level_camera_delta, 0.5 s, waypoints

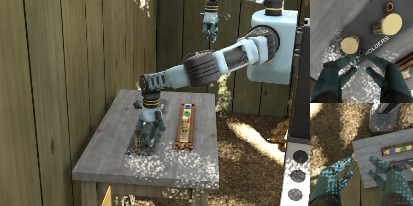R 273 433 2073, 0 100 0, -31 0 -95, 34, tips 19 -25 131, 19 25 131, -19 25 131, -19 -25 131. L -9 686 1462, 0 100 0, 74 0 67, 23, tips 19 20 131, 19 -19 131, -19 -19 131, -19 19 131. Base. Camera 734, 0 35 94, 100 -1 0

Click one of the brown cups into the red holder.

R500501501500500500499t500500500i500501500m500501500r500499500 L499520501500500500499t500500500i500500500m500500500r500500500 B500500500
